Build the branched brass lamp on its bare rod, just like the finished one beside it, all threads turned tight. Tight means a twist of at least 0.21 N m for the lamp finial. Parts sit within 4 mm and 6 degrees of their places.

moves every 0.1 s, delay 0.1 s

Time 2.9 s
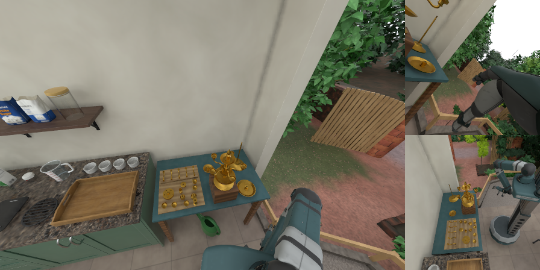C540 R592734305530588537563453561096t515488623i521606624m504606625e603638311 E510540

hold
E491505
E467518
E434536
E401554
E378567
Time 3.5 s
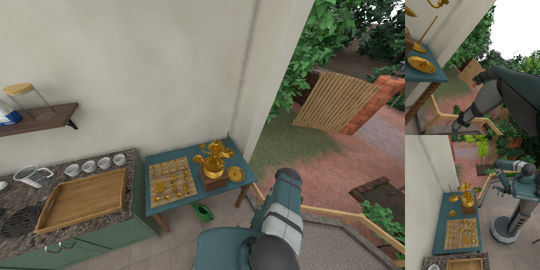C547 R572732325521588543548453574096t515488623i521606624m504606625e582635334 E497547

E368573
E373570
E394558
E426540
hold
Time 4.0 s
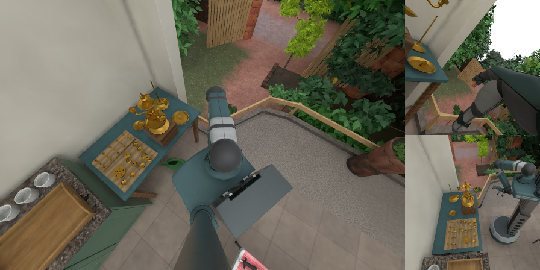C565 R506726356493588547498453588096t515488623i521606624m504606625e509630368 E463566

hold
hold
hold
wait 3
B500500498
B502500492
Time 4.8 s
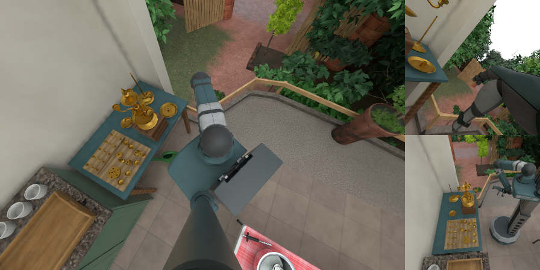C568 R495725357489588546490453588096t515488623i521606624m504606625e497629370 E458569

B503500483
B505500473
B507500465
B508500457
B509500450
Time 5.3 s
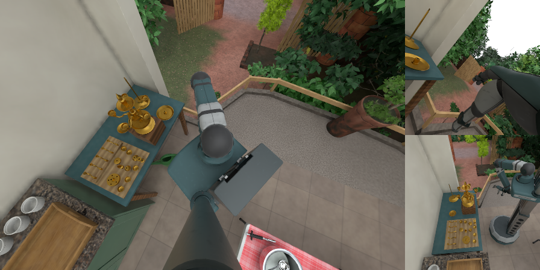C568 R495725357489588546490453588096t515488623i521606624m504606625e498629371 E458569

R501500500 B511499443
B512499437
B513499432
B514499427
B515499423
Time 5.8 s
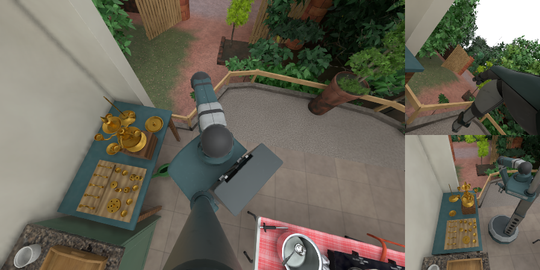C568 R495725357489588546490453588096t515488623i521606624m504606625e499629371 E458569

B515499421
B515499420
B515499419
B515499419
B515499420
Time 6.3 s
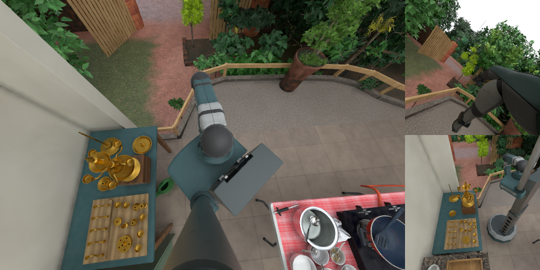C568 R495725357489588546490453588096t515488623i521606624m504606625e497629370 E458569

B515499422
B514499426
B513499430
B512499436
B512499442
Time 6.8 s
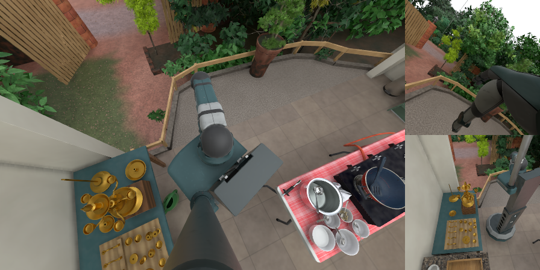C568 R495725357489588546490453588096t515488623i521606624m504606625e497629370 E458569

B510499448
B508499455
B507499464
B506499472
B504500481
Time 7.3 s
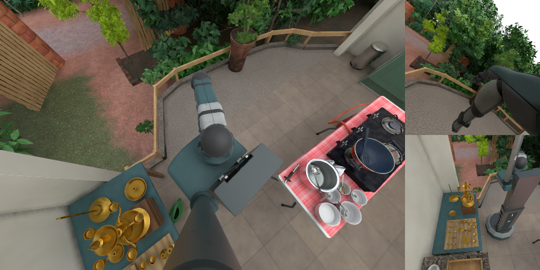C568 R495725357489588546490453588096t515488623i521606624m504606625e497629370 E458569

B502500489
R500500500 B501500498
B502500508
B504500518
R499500500 B507500529
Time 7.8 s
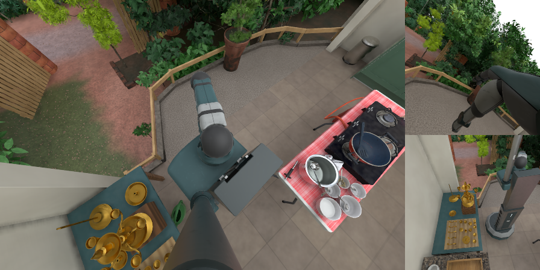C568 R494725357489588546490453588096t515488623i521606624m504606625e496629370 E458569

B510500538
B512500547
B514500555
B516501562
R499500500 B518501568
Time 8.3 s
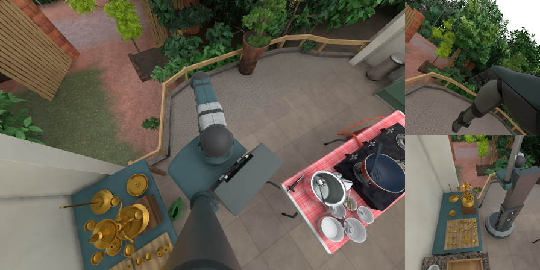C568 R494725357489588546490453588096t515488623i521606624m504606625e497629370 E458569

B519501573
B520501577
B521501580
B521501582
B521501583
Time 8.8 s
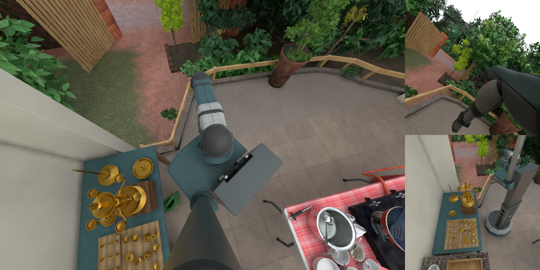C568 R494725357489588546489453588096t515488623i521606624m504606625e496629370 E458569

B521502582
B521501580
B520501575
B518501571
B517501566
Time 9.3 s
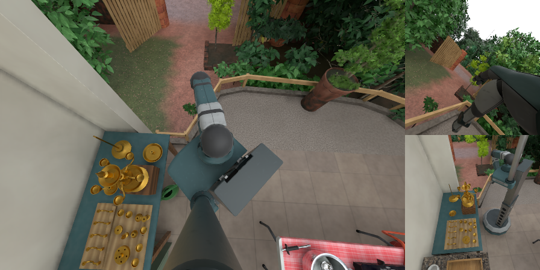C568 R494725357489588546489453588096t515488623i521606624m504606625e494629369 E458569

B515501558
B513501549
B511501540
B508500530
B505500521
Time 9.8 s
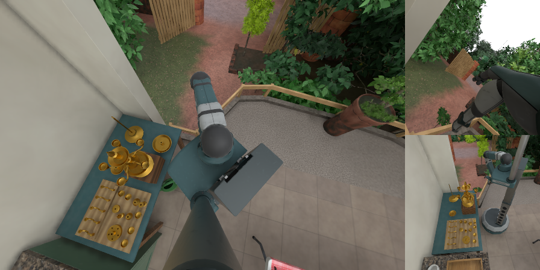C568 R494725357489588546489453588096t515488623i521606624m504606625e496629370 E458569

B503500511
R501499500
R501500500
hold
hold
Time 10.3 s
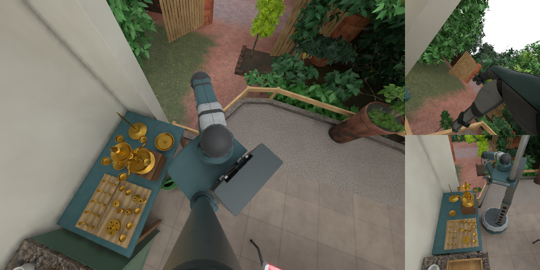C568 R495725357489588546490453588096t515488623i521606624m504606625e497629370 E458569

hold
E502500
E515498
E539494
E570489
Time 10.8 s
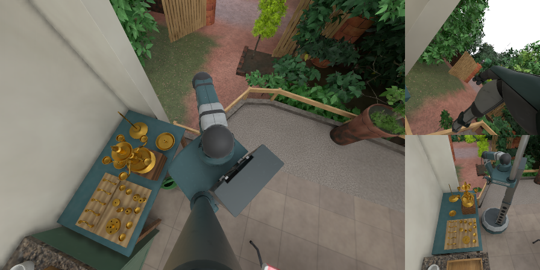C568 R499725357490588546492453588096t515488623i521606624m504606625e501629370 E460568

E602484
E628480
E646477
E656476
E656476
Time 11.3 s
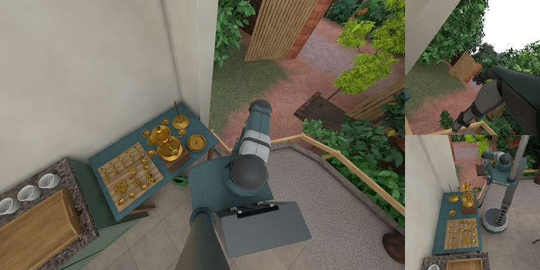C562 R576727326523588542551453572096t515488623i521606624m504606625e586631335 E500562

E646478
E626480
E599484
E566490
hold
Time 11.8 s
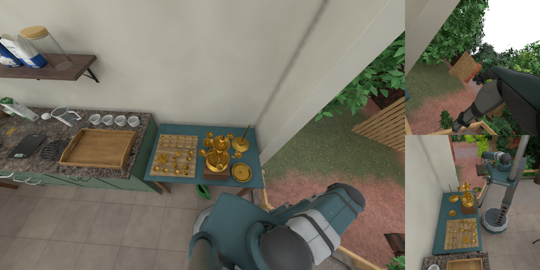C556 R616729259543588519584453527096t515488623i521606624m504606625e629632259 E537556

hold
hold
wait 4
Rm500499500
Ri498500500m500485500
Ri496500500m500453485
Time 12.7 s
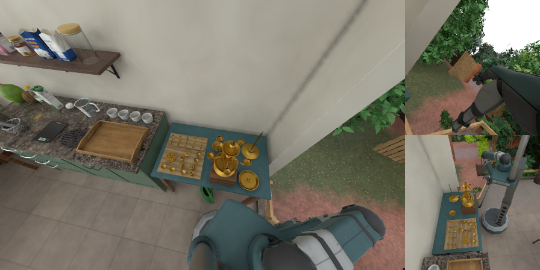C556 R617729252544588517585453522096t515488623i521606624m504606625e630633252 E540556

Ri495500500m501445465
Rm502458453
Ri498500500m502482464
hold
hold
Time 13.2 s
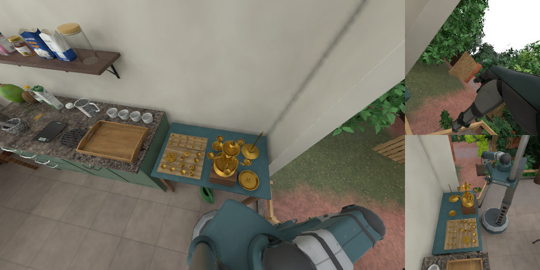C556 R617729252544588517585453522072t515488623i516604624m506545580e630633252 E540556

hold
R514485505t500511501i500489501
R527471511500499500500
R528471515500498502500t500514501i500487501
R522478519499497505500t500512500i500487500
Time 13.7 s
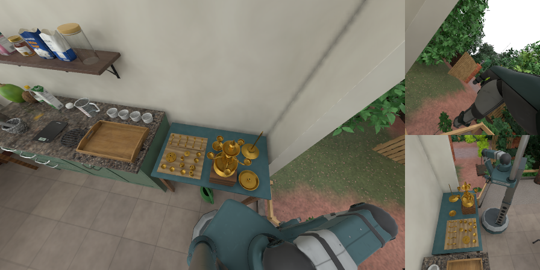C556 R623723255544588517585453523058t515496624i516596625m506543575e632622253 E540556

R519482529498494510500t500513500i500487500
R515483539496491514500t500513500i500488500
R510483544495490517500t500512500i500489500
R503483545494491519500t500510500i500495500
R495481544493491520500t500502500i500495500
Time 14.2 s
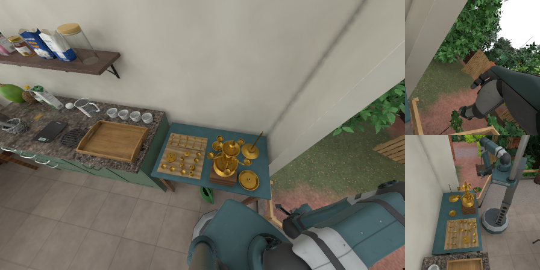C556 R632712274519597516590476537028t515516625i516576625m506543575e620580264 E540556

R487477542491490520500t500502500
R477471539490490519500i500497500
R467466535489490519500t501510498i501490498m500500497
R459464529489490517500t500503499i500497499m500500499
R453463524489490515500t500499500i499502500m500500501
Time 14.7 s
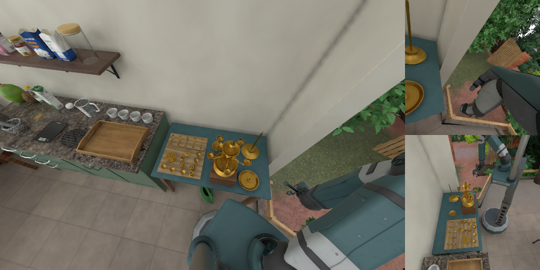C556 R622699292486599501584511552021t515521624i516570625m506543574e599556267 E540556

R449465519490490513500t499496501
R447466515490489511500
R444468512490489509500
R442471510490488508500
R439474507491487507500
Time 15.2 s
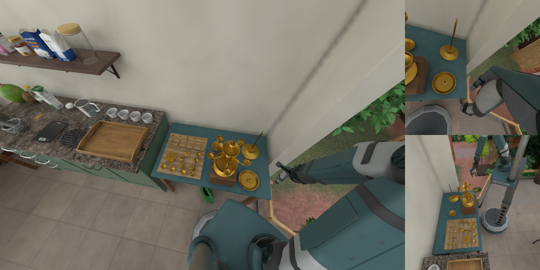C556 R595679301467592479567539563022t515520624i515572625m506543575e575539262 E540556

R438477506492486505500
R436481504493485504500
R434484504494484503500
R433489504497484501500
R433493504500483501500
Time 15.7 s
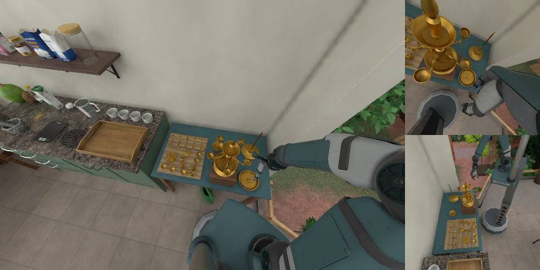C556 R563667303469585457545553572022t515520624i515572625m506543575e557533255 E540556

R432498505503483501500
R432502507506484501500
R433508510509485502500
R434513511512487504500
R436517513515489506500
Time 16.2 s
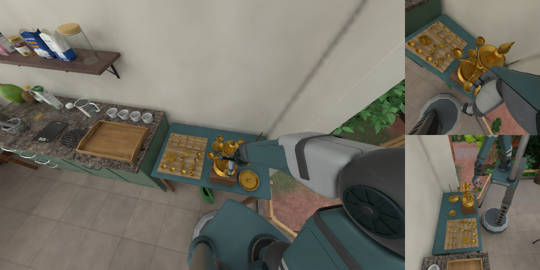C556 R529666307482588456519547586022t515520624i515572625m506543575e545533255 E540556

R438520514516491508500
R440523516517493510500
R442525518517494512500
R446527518516496512500
R450527518514497512500
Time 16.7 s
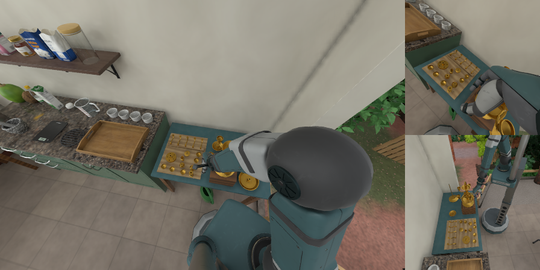C556 R494678318473594481498519598022t515520624i515572625m506543575e527544271 E540556

R459524516512497511500
R469520513510498509500
R480515509506499506500
R488510505504500504500
R495505502
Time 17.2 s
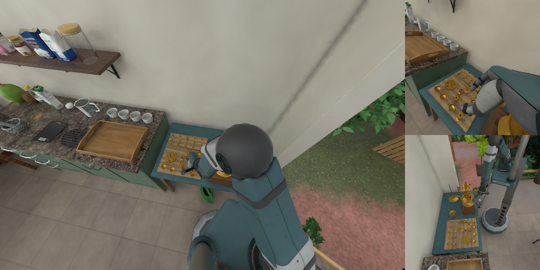C556 R476687326459591495492501600022t515520624i515572625m506543575e516556280 E540556

hold
R500501500
hold
hold
hold
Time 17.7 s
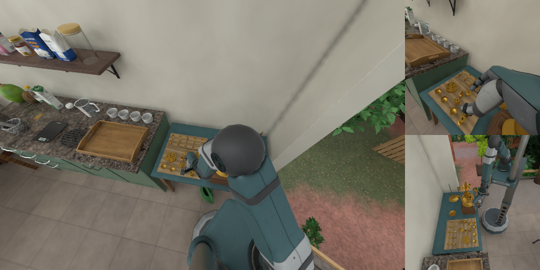C556 R475688326458591497492500600022t515520624i515572625m506543575e515557280 E540556

R501501500
R501504500e500505500
R500510500e500510499
R500515499e500515499
R500519499e500519500
R500523500e499523502
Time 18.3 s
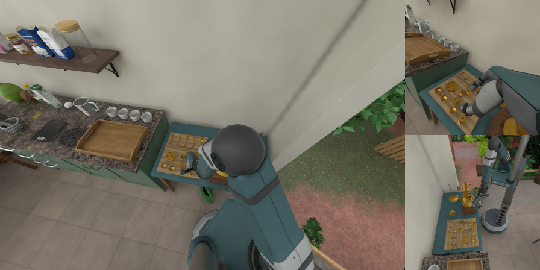C556 R475689326458591497492500600022t515520624i515572625m506543575e515559281 E540556

R500525500e498525503
R500523500e499522502
R500520500e500520500
R500519500e500520500
R501518500e501519499
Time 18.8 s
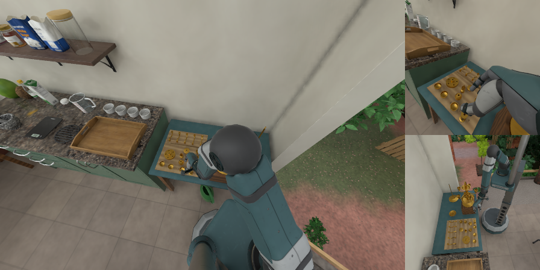C556 R475690326458591497492500600022t515520624i515572625m506543575e515559281 E540556

R500519500e501520499
R500521500e500521500
R500521500e499521501
R500520500e500520501
R500519500e500519499
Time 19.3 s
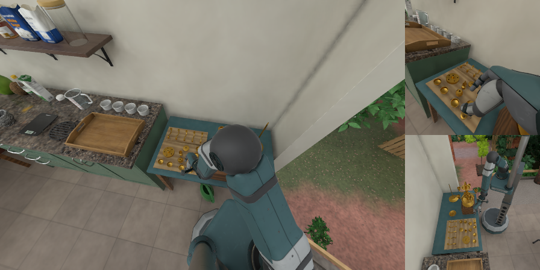C556 R475690326458591497492500600022t515520624i515572625m506543575e515559281 E540556

R500519499e500520499
R501520499e500520500
R500520500e500521501
R500519500e500519499
R500519500e500520499
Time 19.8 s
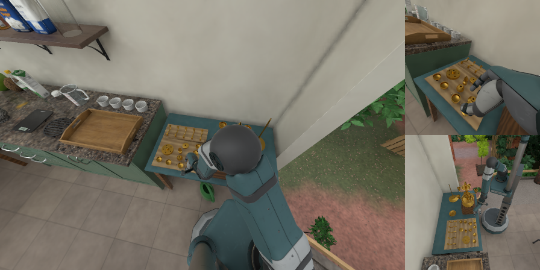C556 R475690326458591497492500600022t515520624i515572625m506543575e515560281 E540556

R500520500e500520500
R500520500e500520500
R500520500e500520500
R500519499e501519499
R500516500e502517497
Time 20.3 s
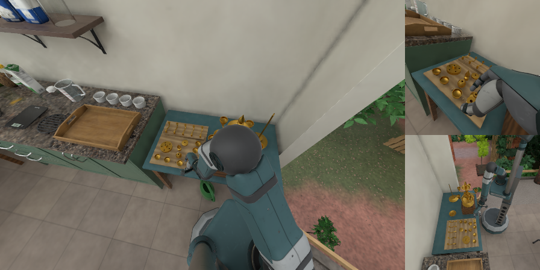C556 R475690326458591497492500600022t515520624i515572625m506543575e515558281 E540556

R501511500e503512497
R501505500e501506498
hold
hold
R500502504500501500500
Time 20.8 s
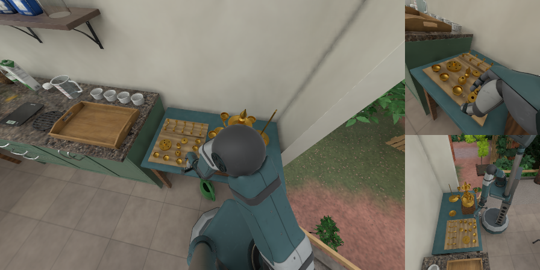C556 R475688326458591497492500600022t515520624i515572625m506543575e515557280 E540556

R501504509501502501500
R503507517501503501500
R503510526502504501500
R504514533503504502500
R506518537503505502500
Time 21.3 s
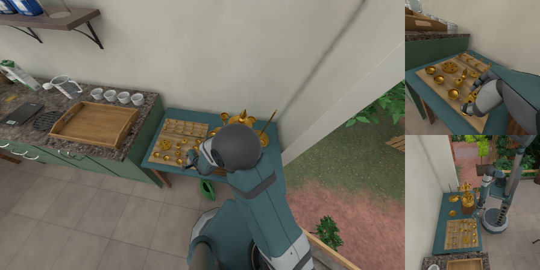C556 R476692336456590501497498600022t515520624i515572625m506543575e516563287 E540556

R506518533503505502500
R505515526503504502500
R505507518500503500500
R505499512498502498500
R505497508497501498500
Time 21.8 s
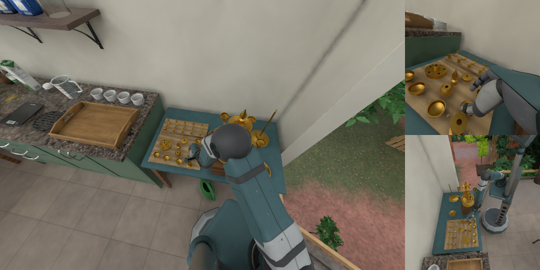C556 R478699349455589506504495600022t515520624i515572625m506543575e516571293 E540556

R504499504496501497500
R503504502497500498500
R502508500
R501506500
hold
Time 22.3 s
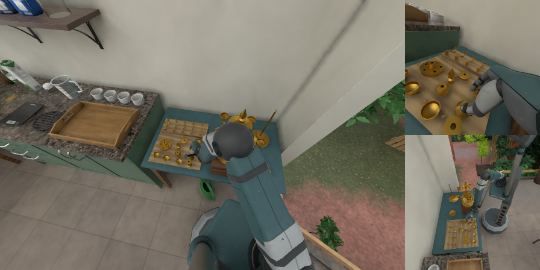C556 R479700351458591502505500600022t515520624i515572625m506543575e517571293 E540556

hold
hold
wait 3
R500506500t500504500i500498500m500500499
R500512500t501508499i501494499m500500498
R500521500t500503500i500499500m500500499
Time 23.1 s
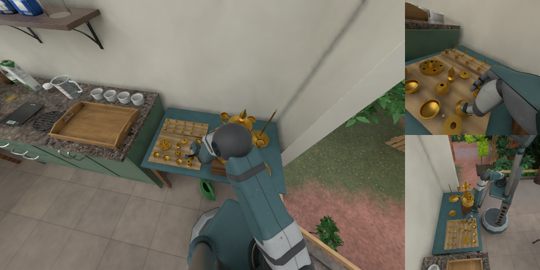C556 R479702352458591502505500600020t515522624i515571625m506543574e517572294 E540556

R500527500t500499500m500500501
R500524500
R501516499
R501508499t500499500
Rt500499500
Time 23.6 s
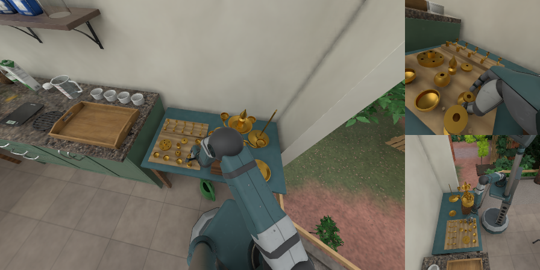C556 R479713351458591502505500600019t515523624i515571625m506543575e515582298 E540556

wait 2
Rt500505500i500496500
hold
Rt500505500i500496500
Rt500504500i500496500
Rt500504500i500496500
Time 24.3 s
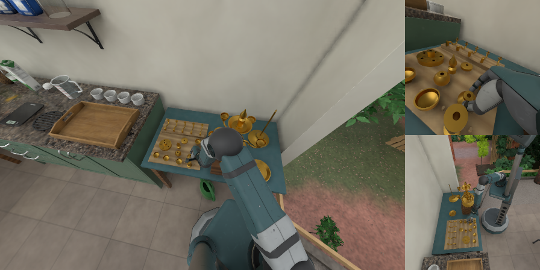C556 R479713351458591502505500600013t515527624i515567625m506543575e515583298 E540556

Rt500500499i499500500
R500500500t500506498i500494498m500500499
Rt501512497i502488497m500500497
Rt501516495i502484495
Rt501513497i502488497m500500497
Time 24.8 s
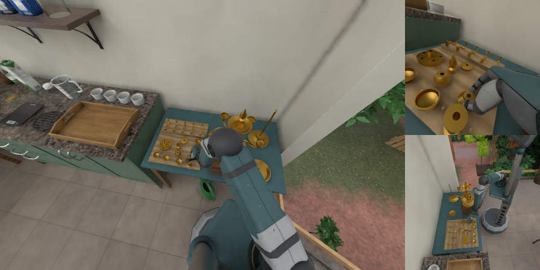C556 R479713351458591502505500600010t515529624i515565625m506543573e515583298 E540556

Rt501509498i501493498m500500497
Rt500507499i501495499m500500497
Rm500500497
Rm500500497
Rm500500497
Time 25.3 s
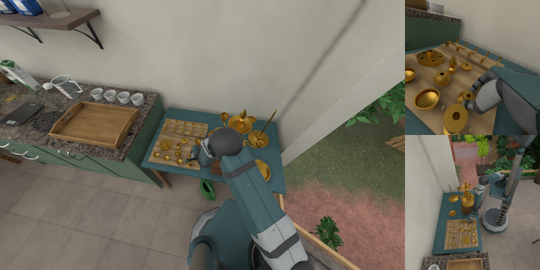C556 R479713351458591502505500600010t515529624i515565625m507543568e515583298 E540556

R500497500
R500492500m500500497
R500482501i501493498
R500472500t501509497i501491497m500501498
R499465497t501511497i501489497
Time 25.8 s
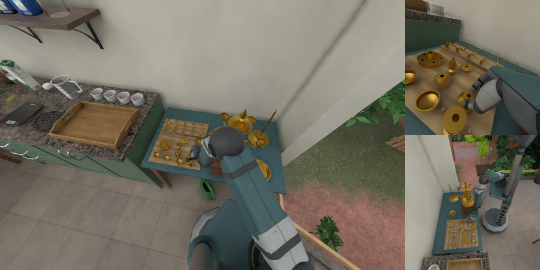C556 R479708351458591502505500600010t515529624i515565625m507543564e516576296 E540556

R497463492501499501500t502512496i502488496m500501499
R496461488503499502500t502514496i503486496
R496458484503499503500t502515495i503485495
R496453481503498503500
R496449479504498503500
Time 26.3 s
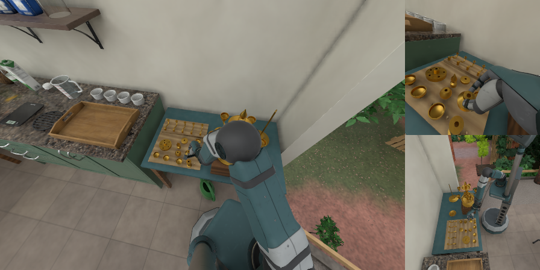C556 R478689347455589505504497600010t515530624i516565625m507545563e519562287 E540556

R497445479504498504500
R499442479504499504500
R502440481504499504500
R504438485503500503500
R508438490502501502500
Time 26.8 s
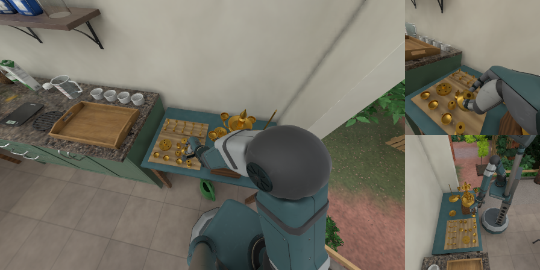C556 R478659336449586510502489599010t515530624i516565625m507545563e528541266 E540556

R513439496500503501500
R519440504499504500500
R525443511498506499500
R530447518497508498500
R535452523496509497500
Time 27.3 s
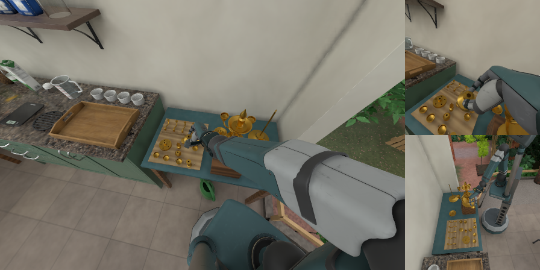C556 R486626336449585514508489599010t515530624i516565625m507545563e544530241 E540556

R539457527495510497500
R543462530495510497500
R547468532495511497500
R551473533495511497500
R554480532496512498500
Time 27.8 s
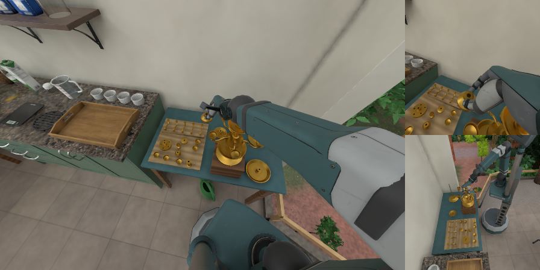C556 R507604350456588515526497597010t515530624i516565625m507545563e549529234 E540556

R557486530497512498500
R560492528497512499500
R562498526498513499500
R563504523500512499500
R564509521501512499500
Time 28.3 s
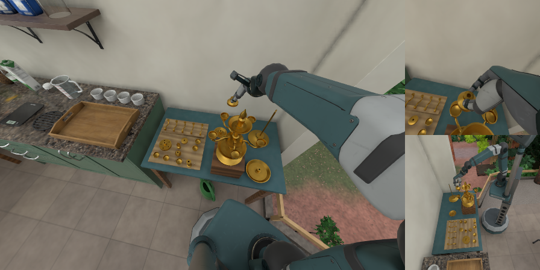C556 R537597365461591518547503588009t515530624i516565625m507545563e550530243 E540556

R564514519501512499500
R563518519501512499500
R562520519501511499500
R561522519501510499500
R560525520501510499500
